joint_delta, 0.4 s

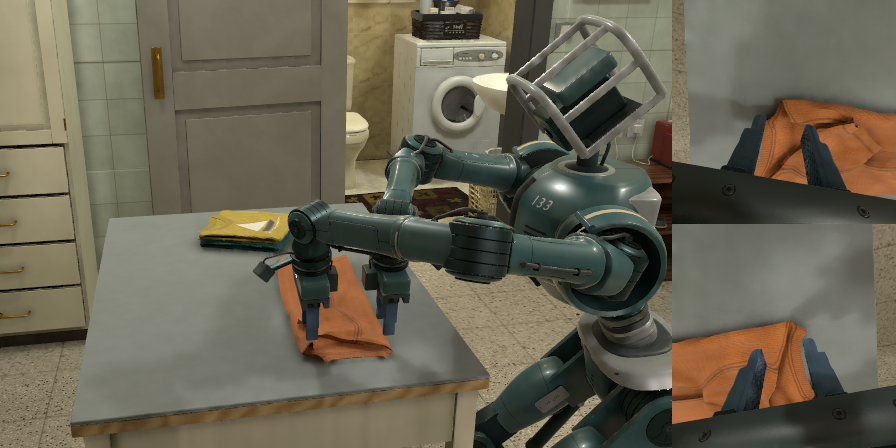R joints 106 -17 -98 65 -73 93 -110, 404 144 70, 2 -14 -99, -18 97 -14, 39. L joints 112 33 -114 81 -65 76 52, 539 168 71, 2 -14 -99, 18 -97 14, 37. Torso joints 262. Base. Camera 504 1326 709, -1 -93 -36, -100 0 1

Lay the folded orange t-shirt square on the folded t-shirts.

R483498487508489483509504 L482494496503489480507500 B500500500
